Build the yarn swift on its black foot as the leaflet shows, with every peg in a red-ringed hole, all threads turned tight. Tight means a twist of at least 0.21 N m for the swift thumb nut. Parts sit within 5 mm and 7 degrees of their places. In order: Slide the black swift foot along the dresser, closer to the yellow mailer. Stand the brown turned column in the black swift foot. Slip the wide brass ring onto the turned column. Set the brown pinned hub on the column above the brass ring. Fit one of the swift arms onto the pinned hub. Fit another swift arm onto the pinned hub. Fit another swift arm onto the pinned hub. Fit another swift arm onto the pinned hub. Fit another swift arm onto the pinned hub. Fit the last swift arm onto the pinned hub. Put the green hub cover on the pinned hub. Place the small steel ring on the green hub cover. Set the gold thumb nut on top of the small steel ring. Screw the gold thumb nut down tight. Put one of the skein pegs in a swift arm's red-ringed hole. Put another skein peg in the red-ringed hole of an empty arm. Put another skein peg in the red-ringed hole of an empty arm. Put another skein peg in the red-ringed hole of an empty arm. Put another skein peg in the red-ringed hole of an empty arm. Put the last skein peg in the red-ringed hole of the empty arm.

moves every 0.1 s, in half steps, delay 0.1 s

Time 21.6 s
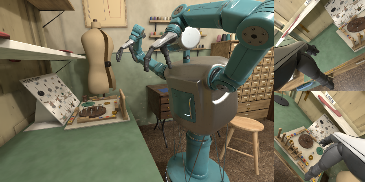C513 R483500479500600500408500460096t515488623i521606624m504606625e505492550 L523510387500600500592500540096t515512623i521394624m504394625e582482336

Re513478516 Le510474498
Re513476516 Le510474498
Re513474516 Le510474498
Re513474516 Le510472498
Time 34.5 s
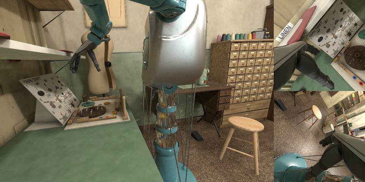C513 R542583509498596472600504506096t515488623i521606624m504606625e574502543 L438510409500600500600500502096t515512623i523394624m506394625e478450338

Le508558498
Le510560498
Le510556502
hold
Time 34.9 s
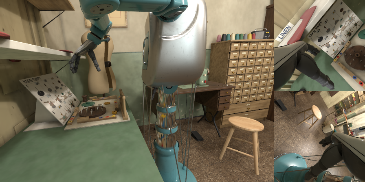C513 R542583509498596472600504506096t515488623i521606624m504606625e574502543 L438510409500600500600500502096t515512623i523394624m506394625e480462337

hold
hold
L500506494498500500500t500497501i501507501m500504500
L501512484494502500500t500491501i501512501m500509500
L503522464490502500500t500489501i500514501m500512500
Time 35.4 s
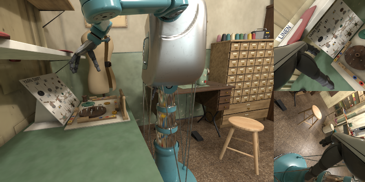C513 R542583509498596472600504506096t515488623i521606624m504606625e574502543 L438510408500600499600500502096t515512623i523396625m506395625e480463337

L506530446486500500500t500488500i500512500m500512500
L508540428480500499500t500489500i500511500m500512500
L507550416476502499500t500488500i500511500m500512500
L507552410474502499500t500487500i500511500m500512500
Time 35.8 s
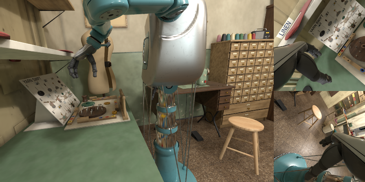C513 R542583509498596472600504506096t515488623i521606624m504606625e574502543 L439516397500599489600500501071t515497624i524413626m506410625e486464332

L507554408474502501500t500488500i500512500m500512500
L507550406474502501500t500489500i500510500m500512500
L505548404472500499500t500490500i500506500m500505500e537498473
L501540402470500501500t500498500i500503500m500505500e533496477
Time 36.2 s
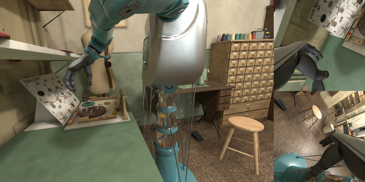C513 R542583509498596472600504506096t515488623i521606624m504606625e574502543 L441527377500596471600500500042t515483624i524428626m506425625e495466325

L495532398470502501500t500497500m501504500e533494479
L491520396470502501500i500502500m500502500e531492481
L485508396470502501500t501489498i499506499m500504499e527490483
L479498397470502501500t500498500i500501500m500501500e524488485
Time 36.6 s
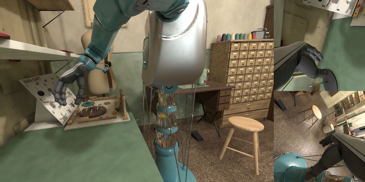C513 R542583509498596472600504506096t515488623i521606624m504606625e574502543 L440534354499587451600500499033t515478625i524431626m506430625e502464320

L475492397470502501500i500498500
L475492397472502501500
L477500397474502501500
L481506395474502501500
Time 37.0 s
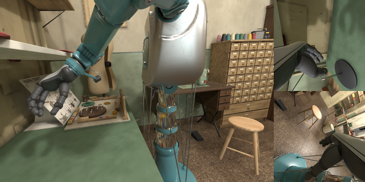C513 R542583509498596472600504506096t515488623i521606624m504606625e574502543 L434532329498573431600500497030t515475624i524431625m506431625e508462317

L481510395476502501500
L483516394476500501500e506500498
L485518398478500501500e496502502
L485514410480502503500
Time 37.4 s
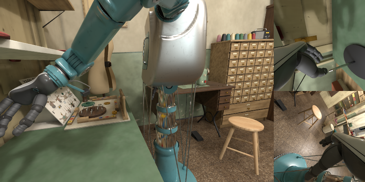C513 R542583509498596472600504506096t515488623i521606624m504606625e574502543 L431534308498561421600500497030t515476624i524430625m506431625e509463316

L488512426484502503500
L492510450490502500500
L495506470494500500500
L498504488
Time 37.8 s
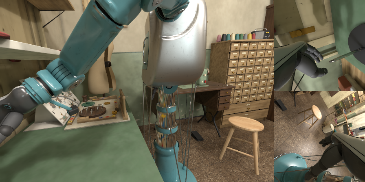C513 R542583509498596472600504506096t515488623i521606624m504606625e574502543 L428536292496551414600500496030t515476624i524430625m506431625e508464317

L500502496
hold
hold
hold
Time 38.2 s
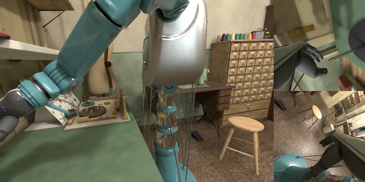C513 R542583509498596472600504506096t515488623i521606624m504606625e574502543 L428537290496550414600500496030t515476624i524430625m506431625e508465317

L500510500
L502522500
L504544498
L504562496
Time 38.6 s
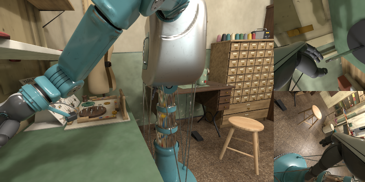C513 R542583509498596472600504506096t515488623i521606624m504606625e574502543 L428540290496550414600500496030t515476624i524430625m506431625e507466318

L502576498
L502580498t500497500i500503500m500503500
L502576500500502500500t500495500i500505500m500505500e473546533
L502564500t500495500i500505500m500505500e475540533
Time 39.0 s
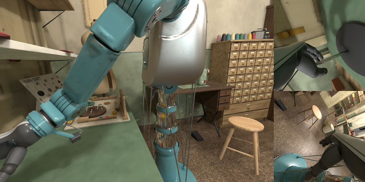C513 R542583509498596472600504506096t515488623i521606624m504606625e574502543 L428556289497550414600500496027t515474625i524432626m506433625e503475323

L500546502t500495500i500505500m500504500
L500528502t500493498i500504499m500503499
L500514500t500499500i500502500m500502500
Lt500495499i500503499m500503499
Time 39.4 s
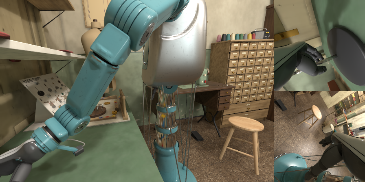C513 R542583509498596472600504506096t515488623i521606624m504606625e574502543 L428565290496550413600500495015t516467624i524438625m506438625e499481329

Lt501488496i499506498m500506497
Lt500498500i500503500m500502500
Lt499500501i500502501m500502501
Lm500501502
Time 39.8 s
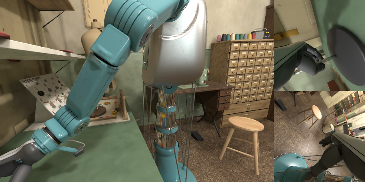C513 R542583509498596472600504506096t515488623i521606624m504606625e574502543 L428565289496550414600500495005t516461622i523442625m506442624e499482329

Lt500500501i500504500m500504500
Lt500497500i500505500m500504500
Lt500496500i500505500m500505500
Li500505500m500504500
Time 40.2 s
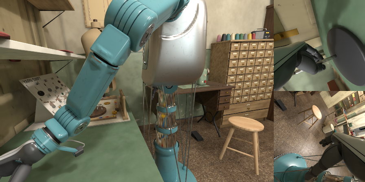C513 R542583509498596472600504506096t515488623i521606624m504606625e574502543 L428565290496550414600500495002t515462624i524445625m506445625e499482329

Lt500497500m500504500
Lt500497500
Lt501495498i499503499m500502499
Lt502485494i498507497m499506496
Lt502482492i498509496m499507495
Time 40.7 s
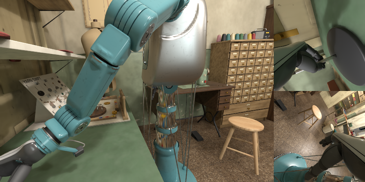C513 R542583509498596472600504506096t515488623i521606624m504606625e574502543 L429565289496550414600500495000t515458623i523450625m506450624e499482329

Li498508496
L498500502t504474487i496512494m499510494
L502500506m499510494
L512500514m499510494
L527498521i499514493
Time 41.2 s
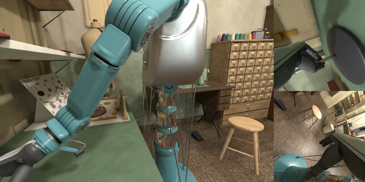C513 R542583509498596472600504506096t515488623i521606624m504606625e574502543 L430565290496550414600500495000t514456623i519448625m505452623e500481328

L541500533
L553502542i500519492
L562502548
L564504550t502482490
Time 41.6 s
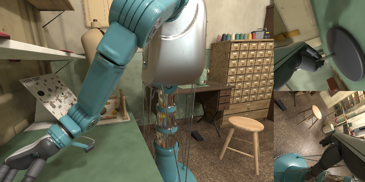C513 R542583509498596472600504506096t515488623i521606624m504606625e574502543 L437564295496550413600501496000t518449620i525442627m505455621e504479325

L564506550i495522491m500506497
L564506548502502496500
L566506550e518494487
L568506548e516494489
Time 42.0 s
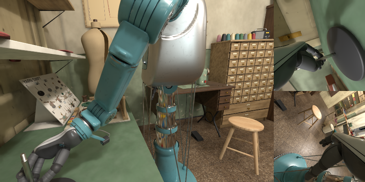C513 R542583509498596472600504506096t515488623i521606624m504606625e574502543 L446564301496550413600502497000t518448620i527442627m504458620e508479322

L568506550
L566506550
L562508552m501502499
L558508558
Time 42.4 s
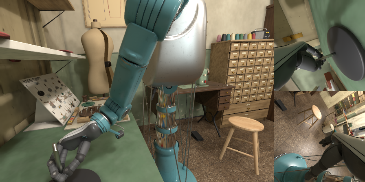C513 R542583509498596472600504506096t515488623i521606624m504606625e574502543 L457564308496550413600502497000t517448620i527442627m504458619e511478321

L552508566
L548508574
L543508579504504496500
L539508581e489522516
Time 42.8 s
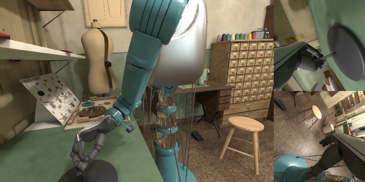C513 R542583509498596472600504506096t515488623i521606624m504606625e574502543 L466564319497550413600502498000t518449620i528443627m506457620e512481321

L533508581
L529506585
L527506587
L527506587
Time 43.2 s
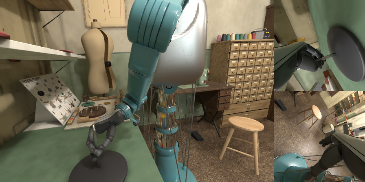C513 R542583509498596472600504506096t515488623i521606624m504606625e574502543 L471564329497550413600502498000t518449620i527443627m506457620e511484324

L525506585
L523506579
L518506571e483528529
L514506556
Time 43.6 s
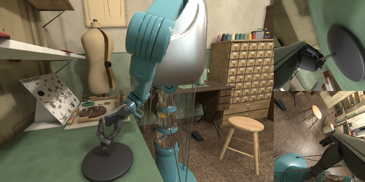C513 R542583509498596472600504506096t515488623i521606624m504606625e574502543 L474564340497550413600502498000t518449620i527444627m506458620e509490328

hold
L505506524
hold
hold
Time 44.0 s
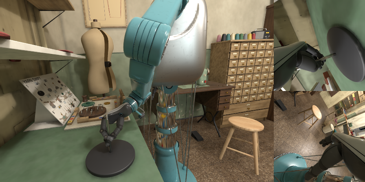C513 R542583509498596472600504506096t515488623i521606624m504606625e574502543 L475564343497550414600502497000t518450620i527444626m506458620e508491330

L500498502500500500500
hold
L500500504
hold
L500500500500500500500
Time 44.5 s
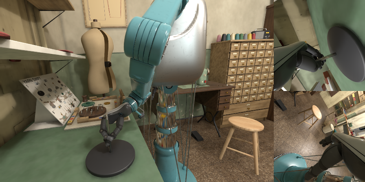C513 R542583509498596472600504506096t515488623i521606624m504606625e574502543 L475564343497550413600502498000t518450620i527445626m506458620e508491330

hold
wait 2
Li493517493m499503498
Lt501492496i496508498m499501500
Lt501501499i500499500m499499500
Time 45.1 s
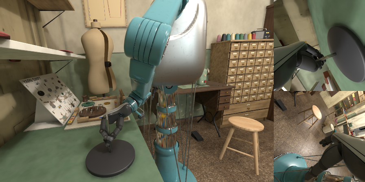C513 R542583509498596472600504506096t515488623i521606624m504606625e574502543 L475564343497550413600503498000t518449620i528445626m506459620e508491330

Lt501501500i500499500m499498501
Lt501502500i500499500m500497501
Lt500502500i500499500m501497501
Lt500503500i500498499m501496500
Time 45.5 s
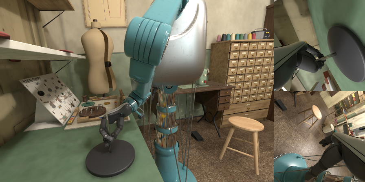C513 R542583509498596472600504506096t515488623i521606624m504606625e574502543 L475564343497550413600503498000t519452620i528443627m505457620e508491330

Lt498514502i500490499m502486502
Lt497521504i499487499m502483503
Li497491500m501484504
Li497497500m500487503
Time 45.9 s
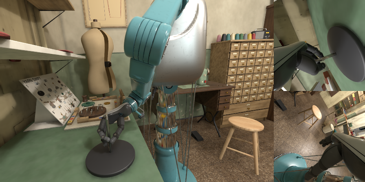C513 R542583509498596472600504506096t515488623i521606624m504606625e574502543 L475564343497550413600502498008t517463622i528434626m507445622e508491330

Lt499504501i497500500
Lt499502500
Lm500498501
Lt500501500
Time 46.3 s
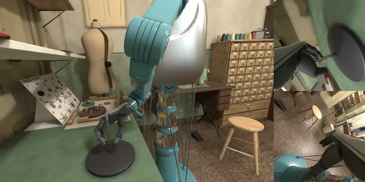C513 R542583509498596472600504506096t515488623i521606624m504606625e574502543 L475564343497550413600502498028t515474624i524431626m507432625e508491330

hold
Li500501500
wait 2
L501502518504500498500t500503500i500497500m500496500
L497504534510500496500t500509500i500491500m500491500
L489502542518498495500t500514500i500486500m500486500
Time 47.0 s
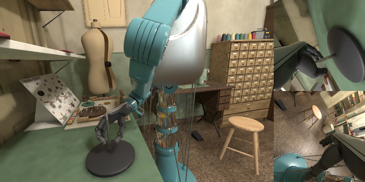C513 R542583509498596472600504506096t515488623i521606624m504606625e574502543 L475565345498552414600501498031t515476624i524430626m507430626e508492330

L479498543524492499500
L472494551530486501500
L464492561536482503500
L458490571544478505500e476500515
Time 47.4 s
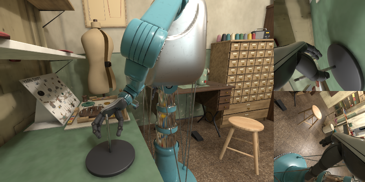C513 R542583509498596472600504506096t515488623i521606624m504606625e574502543 L471565356504567426600500505056t515489624i524418626m507418626e506492332

L452490578548476506500
L448492576550476508500
L446492568550476508500
L440492556548476512500
